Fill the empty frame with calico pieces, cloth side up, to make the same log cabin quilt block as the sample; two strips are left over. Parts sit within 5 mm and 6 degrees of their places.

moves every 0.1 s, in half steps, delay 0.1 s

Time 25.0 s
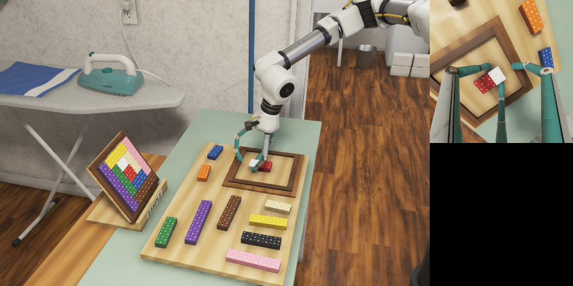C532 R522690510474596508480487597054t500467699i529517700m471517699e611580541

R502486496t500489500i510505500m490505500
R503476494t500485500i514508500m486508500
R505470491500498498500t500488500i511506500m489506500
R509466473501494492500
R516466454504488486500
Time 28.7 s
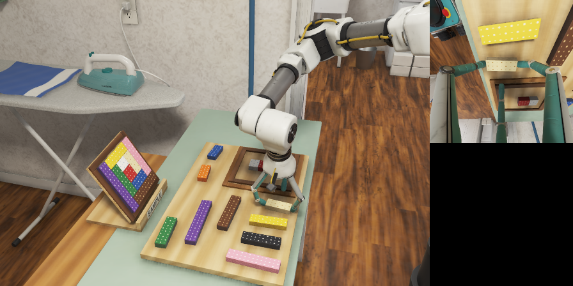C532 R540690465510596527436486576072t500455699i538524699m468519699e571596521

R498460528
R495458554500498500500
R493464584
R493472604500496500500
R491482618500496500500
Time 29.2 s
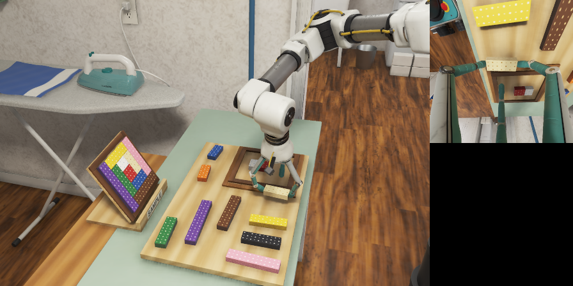C532 R539682474510596527435486575072t500455699i538524699m468519699e577590527

R491490622500496500500
R491496622500496500500i496493500
R491498622502496500500
R491500618502494500500
R490504612
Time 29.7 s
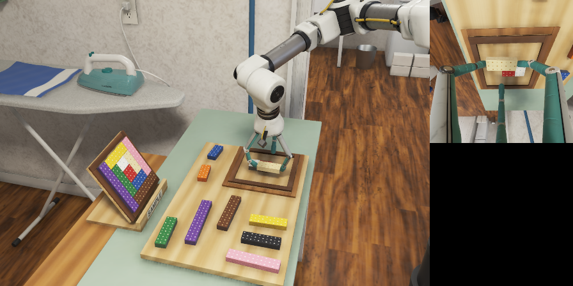C532 R536681504510596527433486573072t500455699i539523700m468519699e596581538

R493506590
R496508566502498500500
R497506536
R500504514
hold
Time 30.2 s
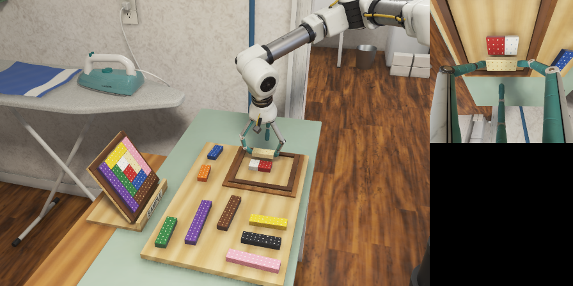C532 R534683521509596528431486571072t500455699i539523700m468519699e601580539

R502498498500500502500
hold
hold
hold
R502504496500498500500
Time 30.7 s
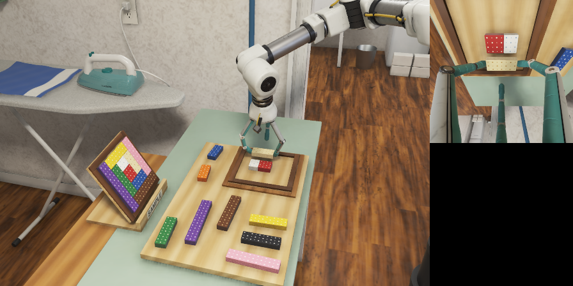C532 R534683522508596528431485571072t500455699i539523700m468519699e601580539

R502510496
R502516496
R500516496
R501516494
R499516494
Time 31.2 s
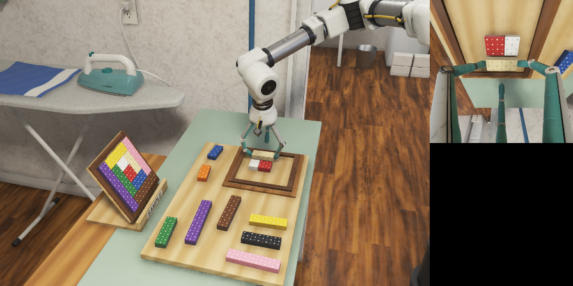C532 R534686521508596528431486571072t500455699i539523700m468519699e600581539

R501512494
R501508494
hold
hold
hold
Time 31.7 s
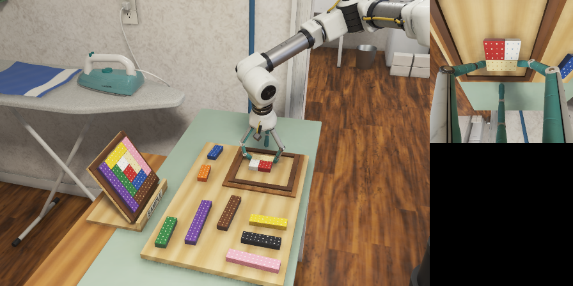C532 R534689520508596528431486571072t500455699i539523700m468519699e600582539

Rt500504500i496495499
Rt500501500i499498500
Rt500499500i501500500
Rt500499500i501501500m499501500
Rt500498500i502501500m498501500
Rt500497500i502501500m497502500
Rt500494500i505502500m493504500
Rt500496500m490505501
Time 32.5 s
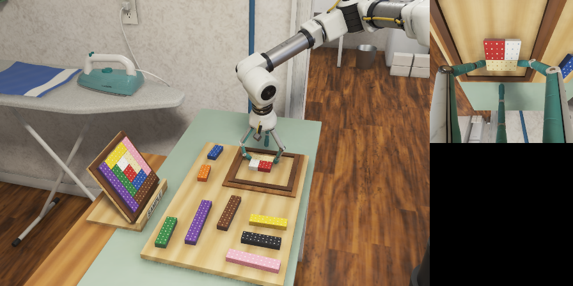C532 R534689520508596528431486571078t500452699i541525700m465521699e600582539

Ri502500500
hold
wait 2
R502492498m499501500
R500486498
R500478500
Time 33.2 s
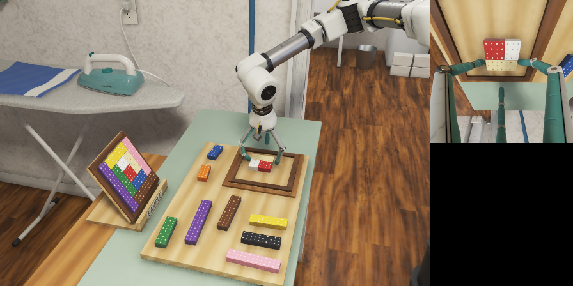C532 R534688520508596528431486571089t500449699i544526700m456526700e600582539

R496470500498502502500
R481468506495508505500
R464468512493514509500
R447476518490522515500e498488502
R435484522486528518500
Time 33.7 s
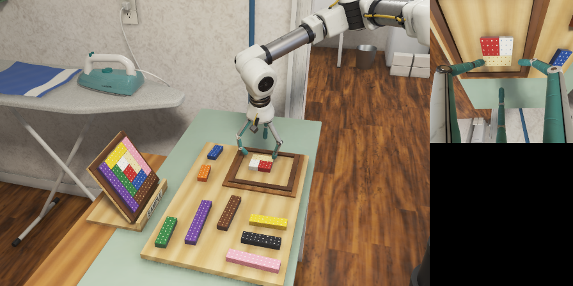C532 R529683522506597524435486575090t500449699i544526700m456526700e600580539

R428490525485532522500
R424494527487532523500
R424496525489532525500
R425498523489532525500
R427500523491532527500
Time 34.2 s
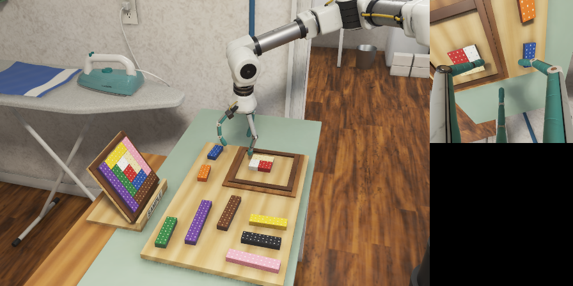C532 R514682527496599514456485588090t500449699i544526700m456526700e598580538

R427500523493532527500
R427506521493532527500
R429510519495530526500
R443514517497524522500
R460516511498516516500
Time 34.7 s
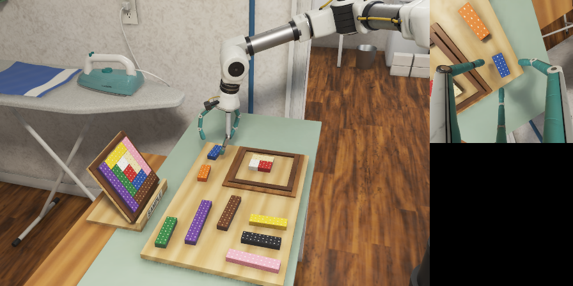C532 R494683532478597511485486598090t500449699i544526700m456526700e593584536

R479512505499510510500
R492508501
hold
hold
hold
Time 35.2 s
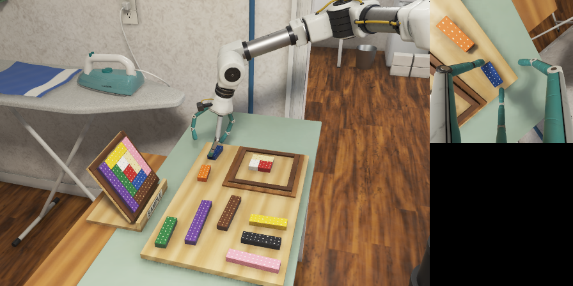C532 R489686534474596511491486599090t500449699i544526700m456526700e592585535

R502504498
R500510498
R500518496
R500520496t500503500i498499500m502498500
R502518498t500509500i493496500m507496500
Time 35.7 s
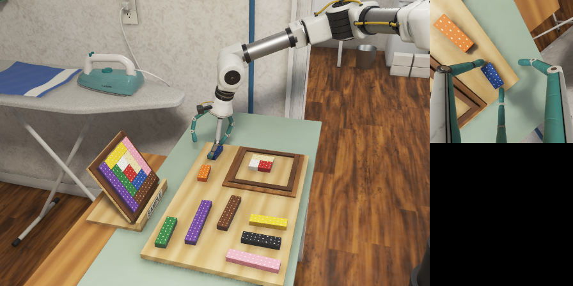C532 R489689534474596511491486599090t500449699i544526700m456526700e592586535

R502510498t500502500i497498500m503498500
Rt500504499i494496499m506496499
Rt500503499i495497499
Rt500505500m506496500
Rt500505500i497498500m506496500
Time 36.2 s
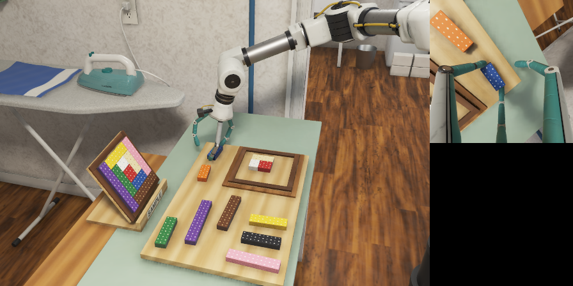C532 R489691534474596511491486599075t500455699i536520699m461523699e591587535

Rt500505500i497499500m505495500
Rt500505500i498499500
R502492498m504494499
R502486498
R504474497
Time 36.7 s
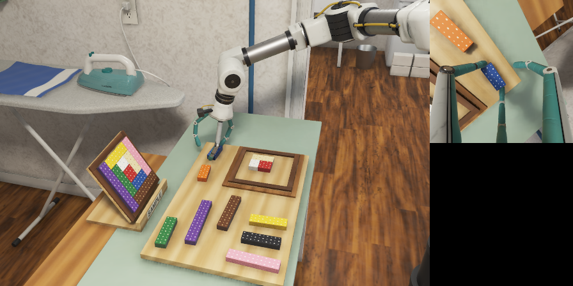C532 R489690534474596511491486599072t500455699i533519699m462524699e591587535

R509466493
R528460483
R550458474500496500500
R577462461500494500500
R595470451500492500500
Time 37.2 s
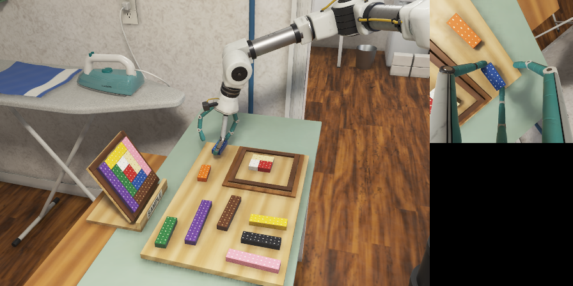C532 R495683531473596511490486598072t500455699i533519699m462524699e596584537

R608482445500492500500
R610490441498492498500
R610496441498492498500
R608500441498492498500
R606502445498492498500m504493500
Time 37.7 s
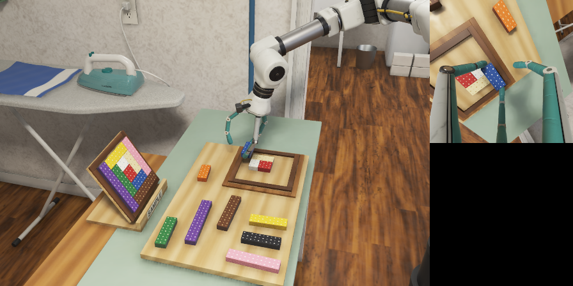C532 R521681518472596509484486598072t500455699i533519699m462524699e617576543

R601504448500492498500
R584506456500494498500
R563508468498496500500
R535506480498498500500
R517504490
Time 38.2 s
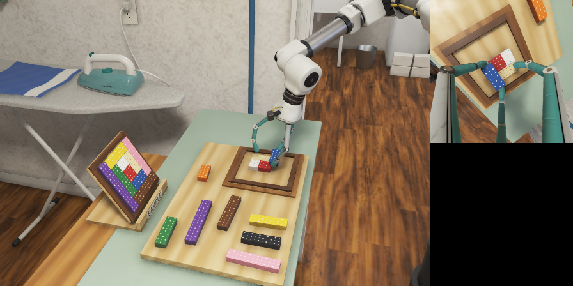C532 R538682509472596508479486597073t500455699i533519699m461523700e626572543

hold
hold
R500498498
hold
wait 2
R502504496
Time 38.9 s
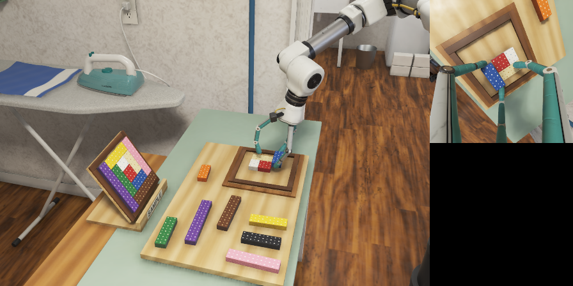C532 R538683509472596507479487597073t500455699i533519699m461523700e626572543

R503510494
R501516494
R500518496
R500518498
R498518498
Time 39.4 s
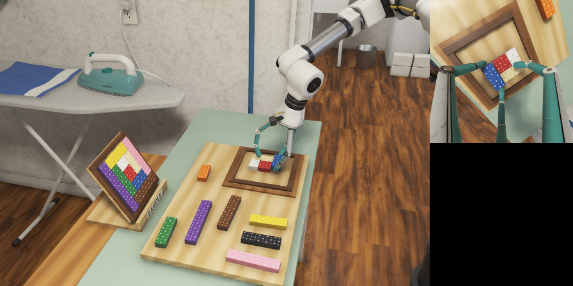C532 R538686509472596507479487597073t500455699i533519699m461523700e625573543

R498512498
R498508498
hold
hold
R502498498
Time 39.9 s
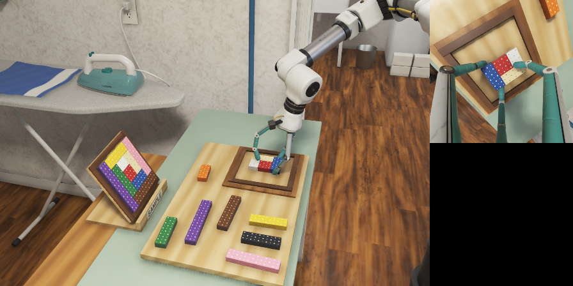C532 R538689509472596507479486597073t500455699i533519699m461523700e624575543

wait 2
Rt500502500m502497500
Rt500501500m499500500
Rt500499500i501501500
Rt500498500i502501500m498501500
Rt500498500i503502500m498501500
Rt500497500i503502500m497501500
Rt500495500i509505500m493503500
Rt500497500m492503500
Ri506503501m492503500
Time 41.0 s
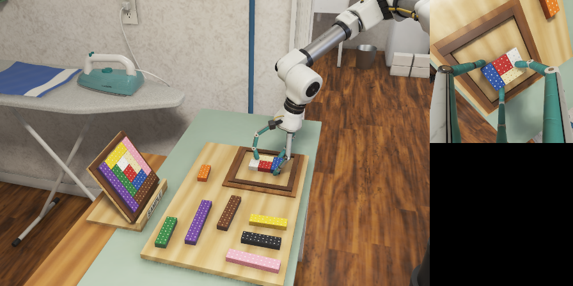C532 R538689509472596508479486597085t500449700i540523699m458526700e624574543

hold
Rm495501500
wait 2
R502494498t500494500i505503500m490504500
R500488498t500488500i510506500m484507500
R499478496500502500500t500484500i514508500m479510499
R493470489500504500500t500488500i511506500m489506499
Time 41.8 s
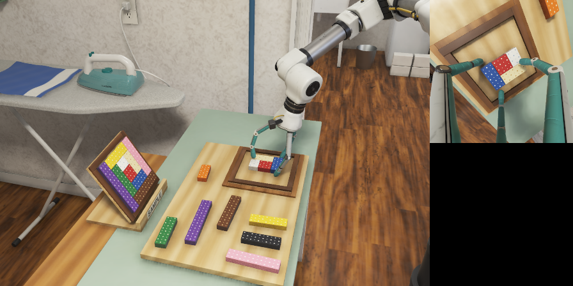C532 R538688509473596508479486597112t500440700i552530700m441533700e624574543

R479466475500510496500t500494500m500501500
R461466457501516492500m505499501e446516497
R440474436501524488500m505498501e403534488
R423482420502530486500m503499500e372546476
R416490411500534484500e359550464
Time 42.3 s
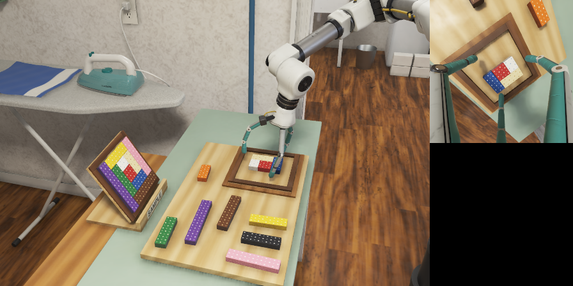C532 R530682501479597510490487599126t500431700i560534700m439535700e609579541

R412494410500534484500
R412496410500534484500
R412496410500536484500
R412496410498536486500
R412496410498536486500
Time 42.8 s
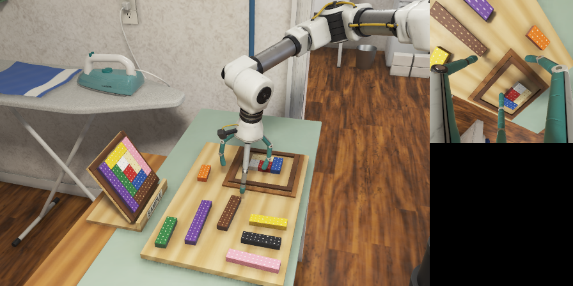C532 R513681483493599514513487598125t500431700i560534700m440535699e582588530

R414496413496534485500
R414496413496534485500
R414498413494534487500
R414498413494536487500
R414498415491536489500
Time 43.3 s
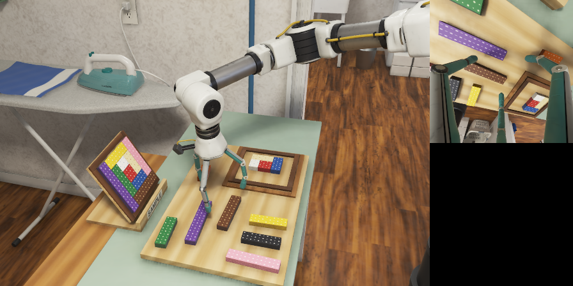C532 R492681462511599509540487591125t500431700i560534700m440535699e553595504

R414500415491534489500
R418506417491534489500
R421512422493532491500
R435516437495526493500
R455516454496520498500
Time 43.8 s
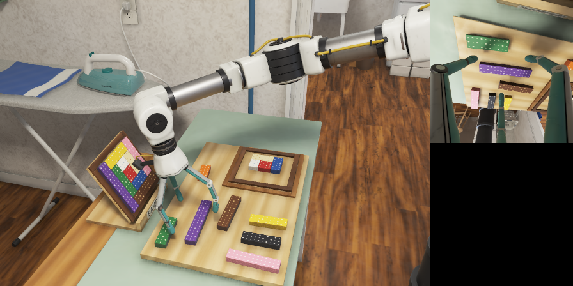C532 R475682444521598499560488579125t500431700i560534700m440535699e540596481

R477512475
R491508489498504502500
R498504498
R502502498500500500500
hold
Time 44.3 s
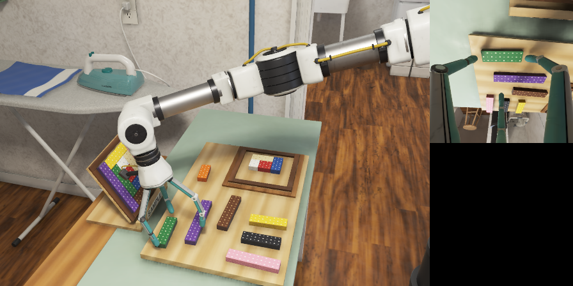C532 R469686438523597494566488574125t500431700i560534700m440535699e536596467

R502498498
hold
hold
R502502500
R502510500
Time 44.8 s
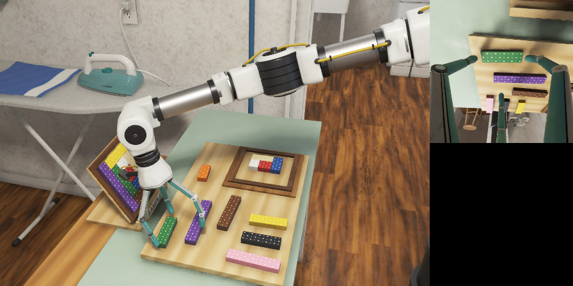C532 R469686438523597495566488574125t500431700i560534700m440535699e536596467

R502518500
R502522498t500502500i499500500m503498500
R504516499t500508500i494497500m508496500
R504510499t500501500i499500500m502499500
Rt500504500i494497500m506496501
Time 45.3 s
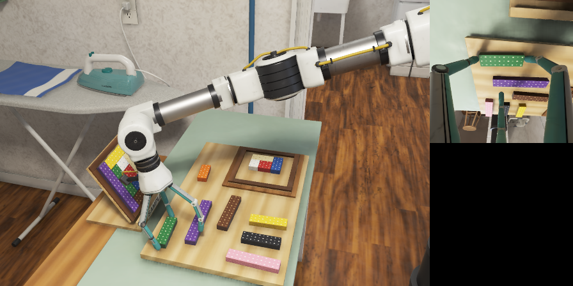C532 R469690438523597495566488574116t500436700i557533700m445532699e536597464

Rt500505500i494496500m506496500
hold
Rt500505500i495496500m504498500
Rt500506500i494495500m503498500
hold
R502492498t500505500i495494500
R504486499
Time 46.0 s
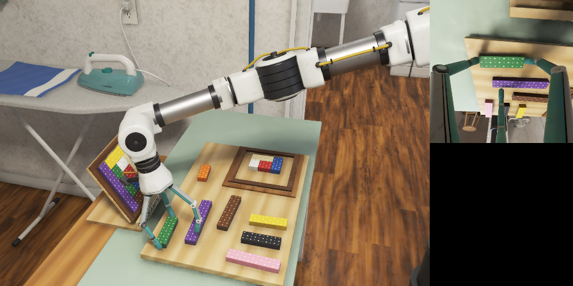C532 R469690438523597495566488574106t500438699i553533700m453527699e536597464

R504476499
R508468503500498500500
R518460514500490500500
R533458528500480500500
R547462542500470500500
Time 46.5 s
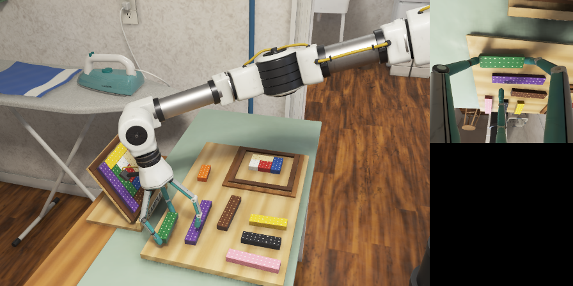C532 R470686439523597495565488575106t500438699i553533700m453527699e537596469

R558468554500462500500
R565480559500458500500
R567490561500458498500
R567496561498458498500
R567496561498458498500
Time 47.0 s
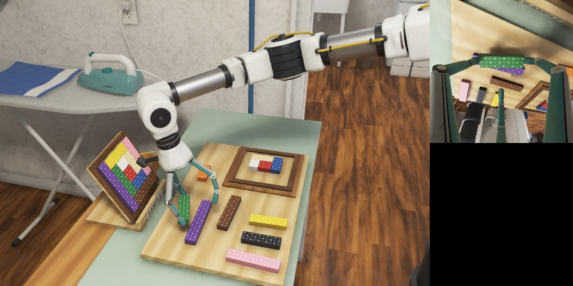C532 R483680453523597503538488592106t500438699i553533700m453527699e546595494

R567496563500456498500
R567498563500456498500
R567498561500456498500
R567498561500458498500i496493500
R567498561500458498500
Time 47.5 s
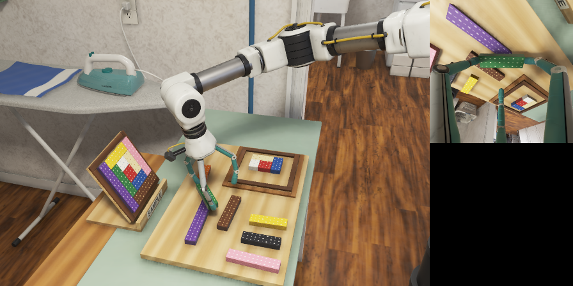C532 R496680467521597509509489599106t500438699i553533700m453527699e555593507

R567496561500458498500
R567498563500458498500
R567498563500456500500
R567498563500456500500
R567496561500458498500
